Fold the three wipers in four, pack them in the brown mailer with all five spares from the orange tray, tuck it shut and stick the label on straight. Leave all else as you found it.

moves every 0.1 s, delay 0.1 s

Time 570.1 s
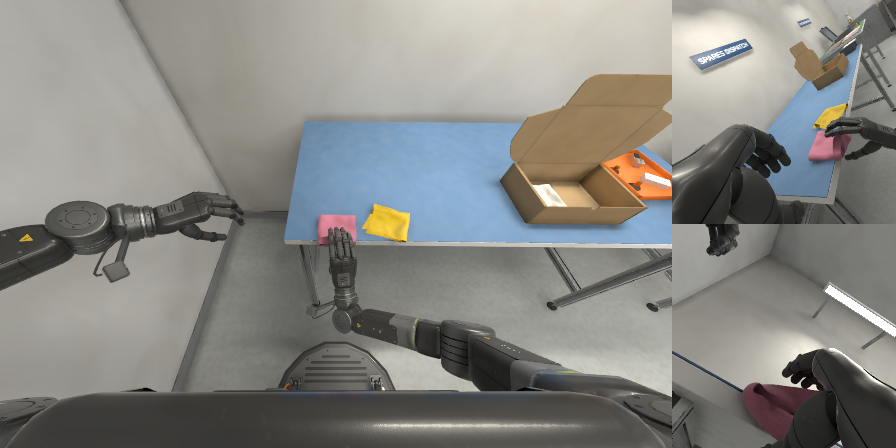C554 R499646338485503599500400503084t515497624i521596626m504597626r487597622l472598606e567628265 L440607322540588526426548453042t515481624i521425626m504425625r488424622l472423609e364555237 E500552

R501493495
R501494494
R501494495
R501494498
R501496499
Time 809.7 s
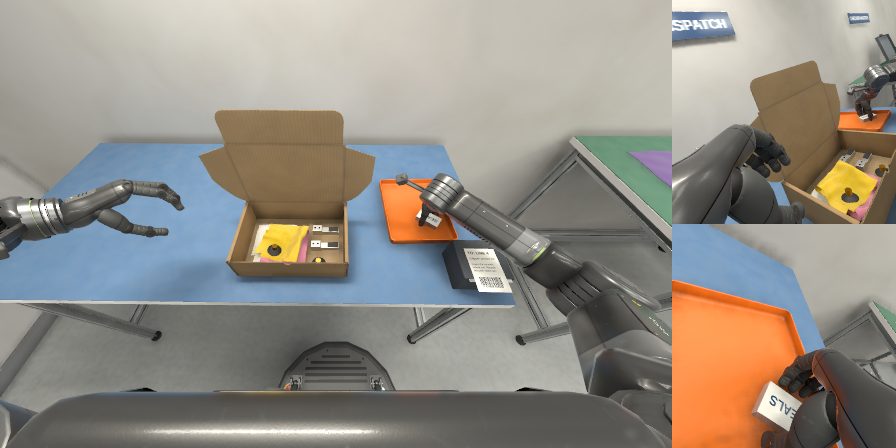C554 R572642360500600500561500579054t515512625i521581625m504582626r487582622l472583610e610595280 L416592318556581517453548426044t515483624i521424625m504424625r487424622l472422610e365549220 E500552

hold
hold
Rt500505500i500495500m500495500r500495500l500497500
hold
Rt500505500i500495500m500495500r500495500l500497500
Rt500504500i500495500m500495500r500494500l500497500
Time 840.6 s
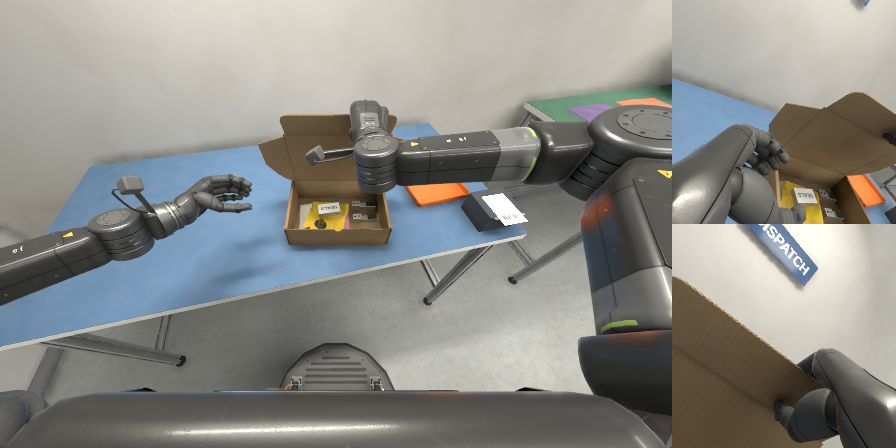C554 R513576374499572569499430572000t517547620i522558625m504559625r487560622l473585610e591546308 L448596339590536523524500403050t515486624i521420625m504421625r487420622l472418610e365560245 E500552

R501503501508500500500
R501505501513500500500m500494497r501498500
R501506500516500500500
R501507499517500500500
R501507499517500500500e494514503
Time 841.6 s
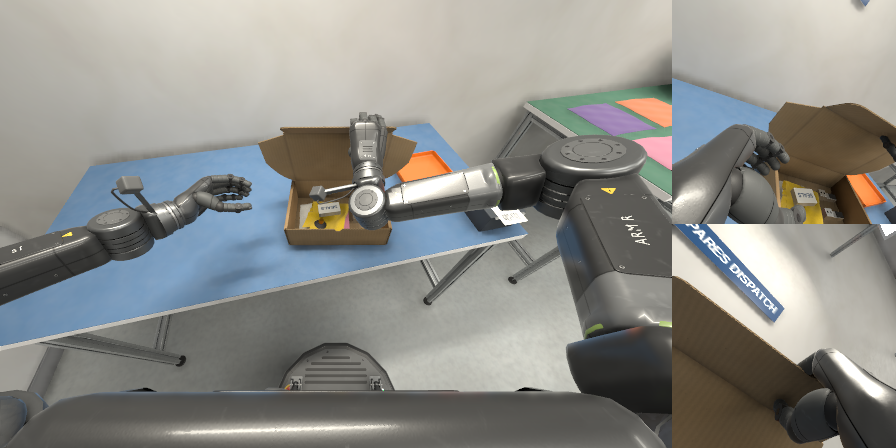C554 R513578373499537593500407537000t517547620i521558625m505559624r488560622l473585610e588556310 L448596339591536523524500403050t515486624i521420625m504421625r487420622l472418610e365560245 E500552

R501507501516500500500
R501507501516500500500
R500507501516500500500e491521500
R501507501516500500500e493526498
R501507501516500499500e493529497
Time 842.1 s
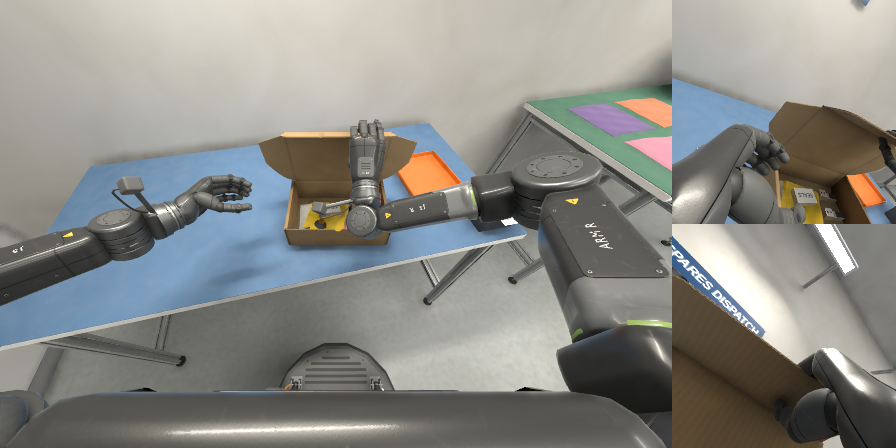C554 R513580373499514599500401514000t517547620i521558625m505559624r488560622l473585610e584564311 L448596339590536523524500403050t515486624i521420625m504421625r487420622l472418610e365560245 E500552

R501507501516500500500e493529496
R500507502516500500500e492529495
R500506502516500500500i498483493m500493497r500497499e491527495
R501505501e494519496
R501503500505500500500e497508498
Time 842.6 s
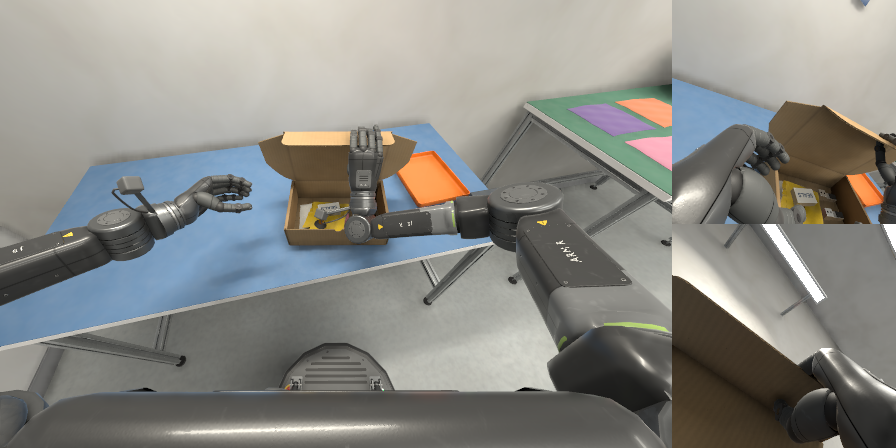C554 R513581374499486599500401486000t517547620i520558625m505559625r488560622l473585610e581577308 L448596339590536523524500403050t515486624i521420625m504421625r487420622l472418610e365560245 E500552

hold
hold
R501501501500500500500
R501500501497500500500t505525485i501479490m500490495r500496499l500499500
R501499500493500500500t505527484i501478490
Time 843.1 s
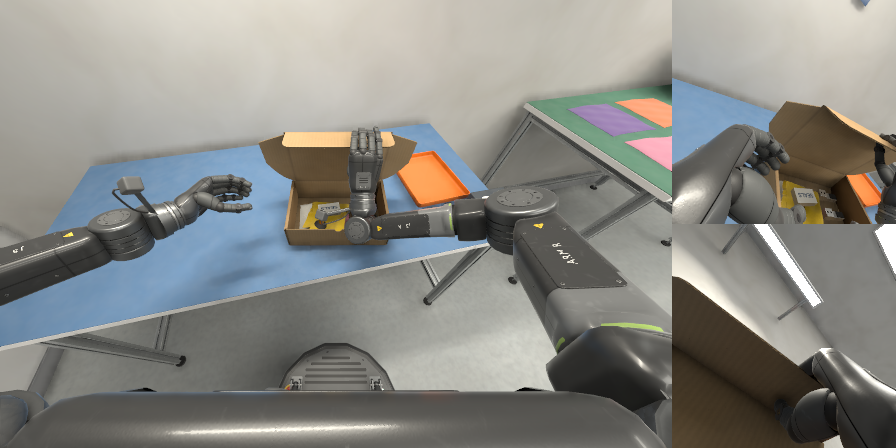C554 R513581374499484599500401484000t516547620i519558625m504559625r488560622l473584610e580579308 L448596339590536523524500403050t515486624i521420625m504421625r487420622l472418610e365560245 E500552

R501497500489500500500t505527483i501477489
R501497500488500500500m501489495r501495499l500499500
R501497500487500500500t502514493i501488496m501494498r500497499
R501497500487500500500t500499500i501500500m500499500r500500499l500501500
R501496500487500500500i500501500m499500500r500501500e508489500
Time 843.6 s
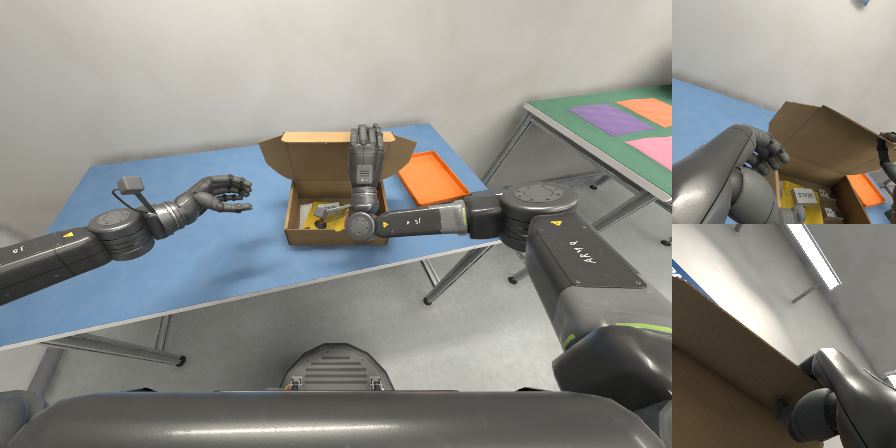C554 R513581373499501600500400501000t516548620i519559625m504559625r487560623l472583610e585576307 L448596339591536523524500403050t515486624i521420625m504421625r487420622l472418610e365560245 E500552

R501497500487500500500t500499500m499501500r500501500l500503500e506488501
R501496501488501500500t500501500m500499499r500499500l500501500
R501497501489501500500t500499500m500500499r500500499l500501500
R502497501490500500500t500492501i500504499m500505499r500505499l501501500
R502497500491500500500t499479503i501511499m501512499r501510499l500510497
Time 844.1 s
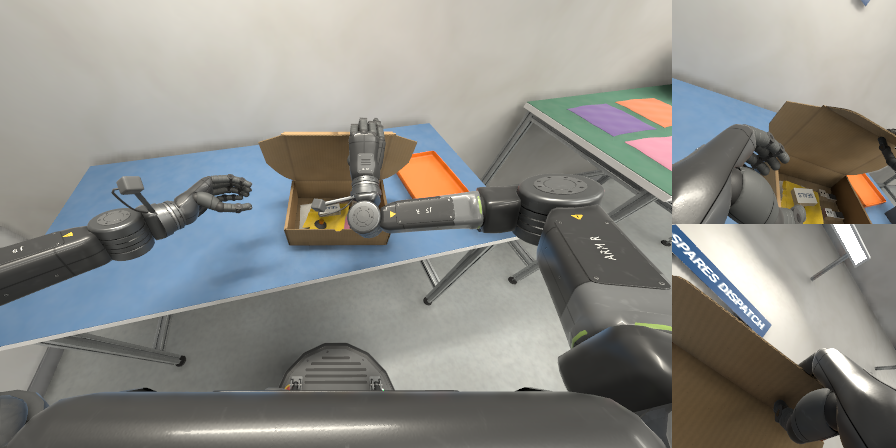C554 R513580373499523597499403523001t516546620i519562625m504562625r487562623l472586610e588571307 L448596339591536523524500403050t515486624i521420625m504421625r487420622l472418610e365560245 E500552

R502497500492500500500t499487503i501506500m501505500r500506499l501502500
R501497500494500500500t499486503i501508501m500506501r500507500l500505498
R501497500496500500500t500491502m500504501l500504498
R501498500497500500500t500488501i501507500m500508500r500508500l500510495
R501498500498500501500t500494500i500502500m500503500r500503500l500506498
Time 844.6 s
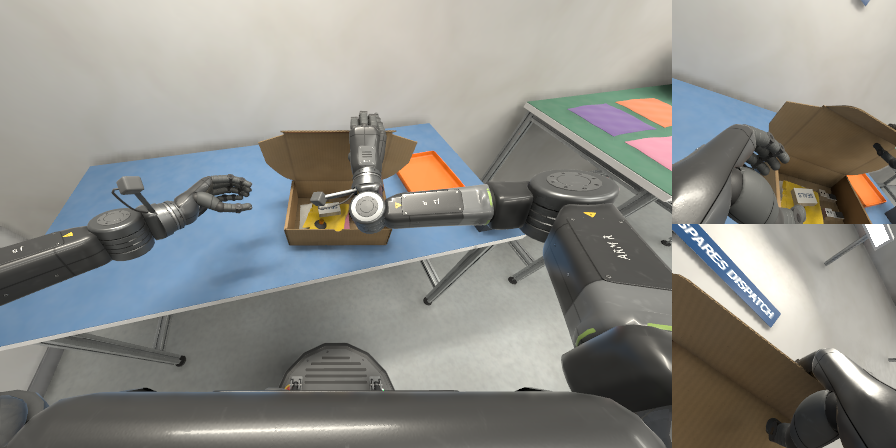C554 R513579373499534594499406534034t515524624i520573626m504573625r487573622l473592608e590569307 L448596339591536523524500403050t515486624i521420625m504421625r487420622l472418610e365560245 E500552

Rt500492500i500505500m500505500r500505500l500509495
R501499499l500508496
R501499499500500500500r500503500l499508496
Rl499502499
R501499499l500496502
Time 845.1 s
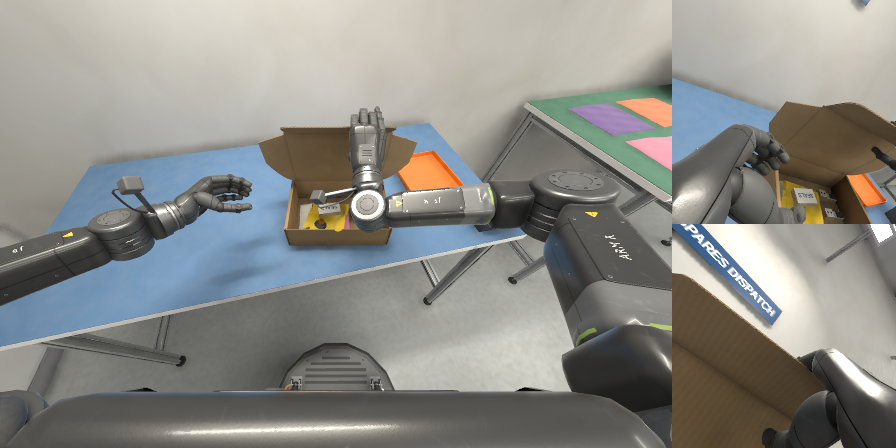C554 R513579373499536593499407536049t515515624i521579625m504579625r488579622l472606601e590568307 L448596339590536523524500403050t515486624i521420625m504421625r487420622l472418610e365560245 E500552

hold
Rl500497502
hold
hold
hold
R500495499497500500500
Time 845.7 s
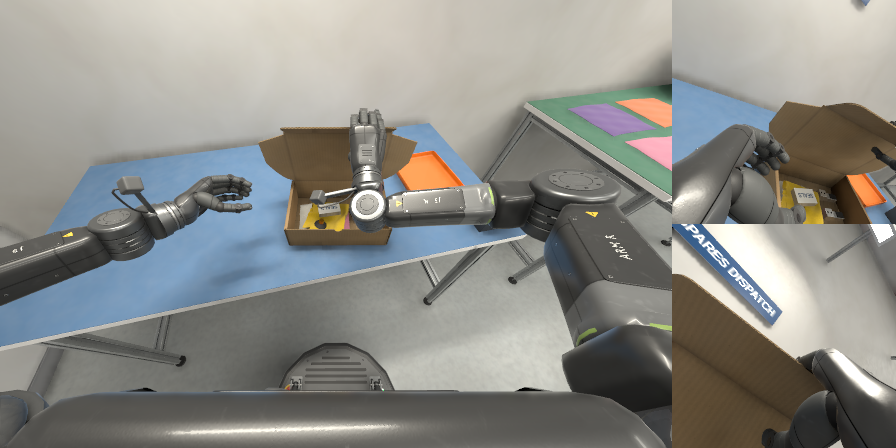C554 R513579373499536593499407536050t515514624i521579625m504579625r488580622l472599605e590568307 L448596339590536523524500403050t515486624i521420625m504421625r487420622l472418610e365560245 E500552

R499491499493500500500
R498486498490500500500
R498486497488500501500t500502500i500497500m500497500r500497500l500499500e499483503
R497484496487500501500t500504500i500498500m500499500l500495502
R496483495487500500500t501514498i500492499m500496499l500490504
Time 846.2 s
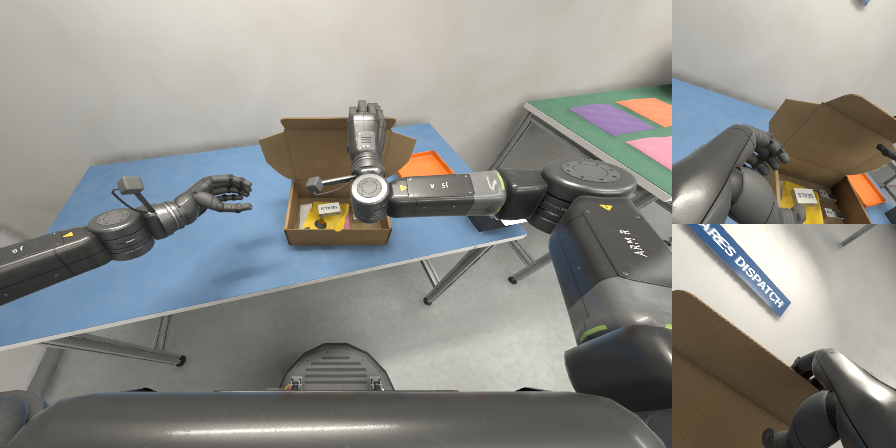C554 R512575373499549587500413549048t515515624i521578626m504578625r488578622l472598605e590564307 L448596339591536523524500403050t515486624i521420625m504421625r487420622l472418610e365560245 E500552

R495484494487500500500t499500500i500499500m500499500l500501500
R496485493488500500500t500508499i500495500m500496500l500500501
R496487493489500500500t499495501i500503501m500500501l500488501
R497490494491500500500i500502500
R498494496l500491501
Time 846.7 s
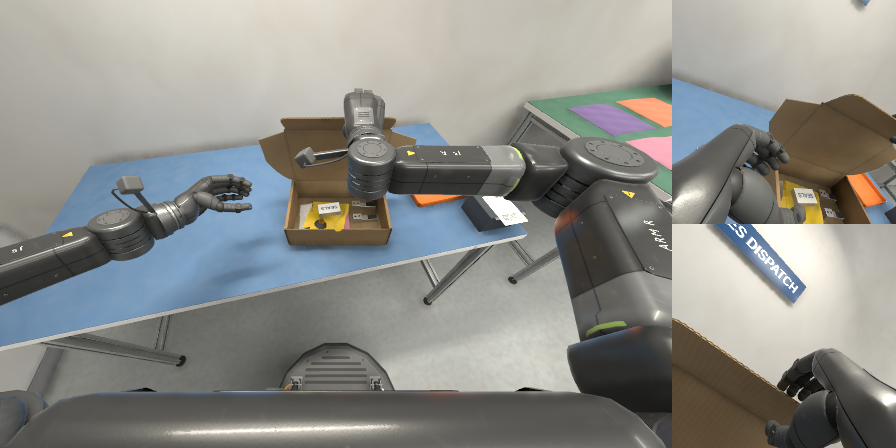C554 R509569370499564577500423564036t515523624i521573626m504575625r488577622l472590608e589557309 L448596339591536523524500403050t515486624i521420625m504421625r487420622l472418610e365560245 E500552

R500497498498500500500m500501500l500496500
hold
hold
R502499501499500500500t501503500i500497500m500497500r500497500l500497500
R502499502498500500500t501505500i500495500m500494500r500495500l500494500
R502498502498501500500t500505500i500495500r500495500l500494500
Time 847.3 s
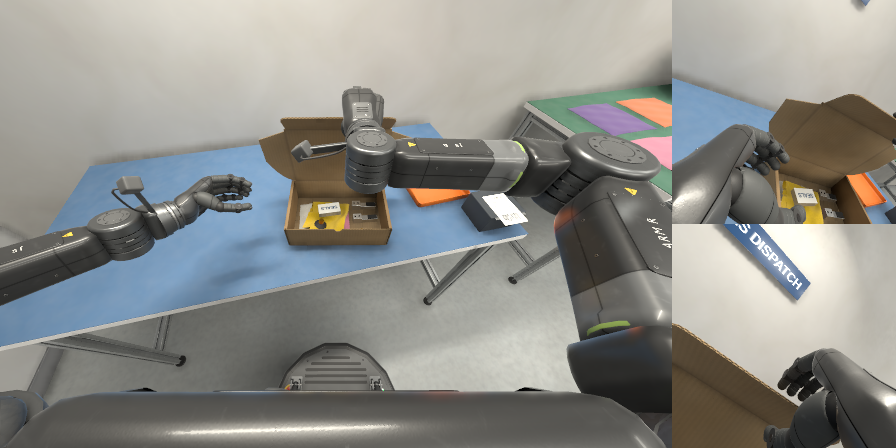C554 R508568369499568573499427568043t514518625i521576625m504576626r488577622l472579609e589555309 L448596339590536523524500403050t515486624i521420625m504421625r487420622l472418610e365560245 E500552

Rt500505500i500495500m500494500r500494500l500494500
R501499499t500505500i500495500m500494500r500494500l500495500
Rt500505500i500495500m500494500r500494500l500495500
Rt500505500i500495500m500494500r500494500l500495500
Rt500505500i500495500m500494500r500494500l500495500
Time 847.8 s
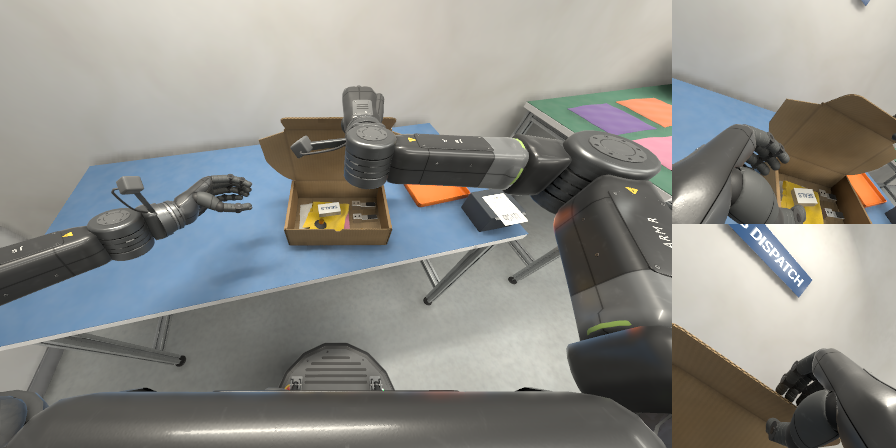C554 R509568370500570572500428570025t515526625i521567625m504566626r488567622l472569609e588555309 L448596339591536523524500403050t515486624i521420625m504421625r487420622l472418610e365560245 E500552

Rt500505500i500495500m500494500r500494500l500495500
Rt500505500i500495500m500494500r500494500l500495500
Rt500506500i500495500m500494500r500494500l500495500
Rt500506500i500494500m500499500r500494500l501495500
Rt500506500i500494500r500494500l501495500
